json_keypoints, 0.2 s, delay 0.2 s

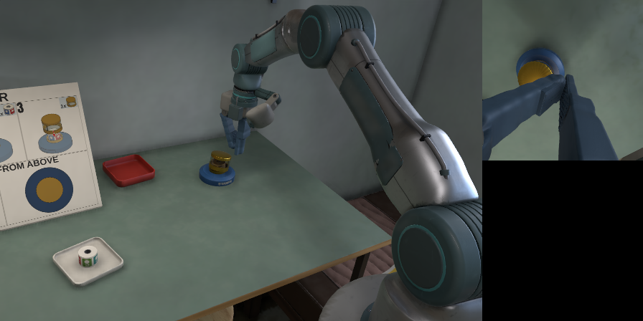R 729 -150 935, -1 3 -100, -93 -37 0, 0. Base. Camera -185 537 1553, 69 -53 -50, -56 -82 11
{"arm": {"points": [730.1, -153.7, 1055.4, 738.0, -146.5, 935.4, 719.4, -153.9, 935.4]}, "base": [0.0, 0.0, 0.000]}

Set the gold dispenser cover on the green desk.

{"arm": {"points": [741.7, -162.7, 1050.2, 776.6, -122.3, 932.9, 689.5, -156.4, 932.6]}, "base": [0.0, -0.1, 0.000]}
